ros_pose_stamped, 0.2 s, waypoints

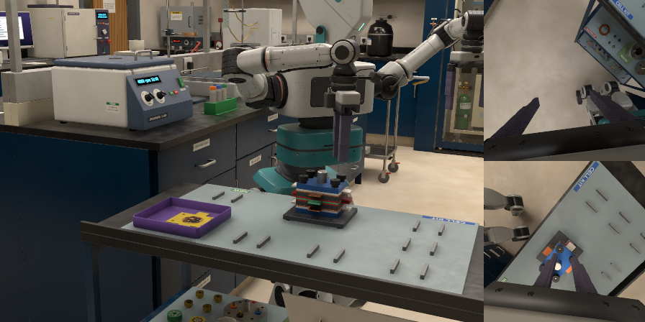R 518 -226 181, 0 0 -100, 96 -28 0, 37. L 336 355 255, 0 0 -100, 0 -100 0, 128. Base. Camera 1742 -1033 521, -89 39 -24, 40 92 1
right_pose: {position: {x: 0.5175, y: -0.2261, z: 0.1810}, orientation: {x: 0.801, y: 0.598, z: 0.001, w: 0.001}}
right_gripper: {position: 0.0366}
left_pose: {position: {x: 0.3360, y: 0.3553, z: 0.2555}, orientation: {x: -1.000, y: 0.000, z: 0.000, w: 0.000}}
left_gripper: {position: 0.1280}
base: {forward: 0.0000, left: 0.0000, turn_left: 0.000}

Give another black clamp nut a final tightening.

right_pose: {position: {x: 0.5134, y: -0.2209, z: 0.1796}, orientation: {x: 0.633, y: 0.774, z: 0.002, w: 0.000}}
left_pose: {position: {x: 0.3359, y: 0.3553, z: 0.2557}, orientation: {x: -1.000, y: 0.000, z: 0.000, w: 0.000}}
base: {forward: -0.0001, left: 0.0000, turn_left: 0.000}
